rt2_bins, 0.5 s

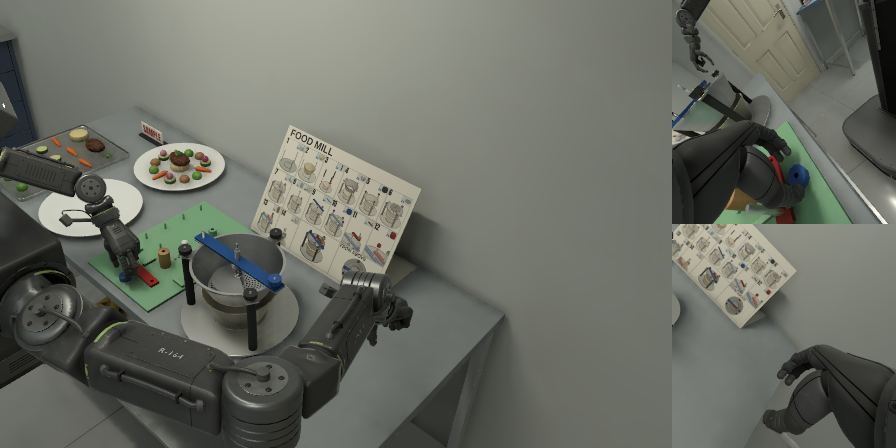R 534 -418 212, 0 0 -100, 100 9 0, 40, tips 13 13 104, 20 65 105, 5 66 105, -8 34 55, -18 33 50. L 397 236 47, 0 0 -100, -1 100 0, 37, tips 13 -14 104, 20 -64 105, 5 -64 105, -8 -34 56, -18 -33 50. Base. Camera -152 -850 1063, 62 50 -60, 66 -75 5

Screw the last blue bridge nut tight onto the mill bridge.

0 128 128 128 128 128 128 128 128 128 128 128 128 128 128 128 128 128 128 128 128 128 128 128 128 122 128 128 128 136 128 128 128 128 128 128 128 128 128 128 128 128 128 128 128 128 128 128
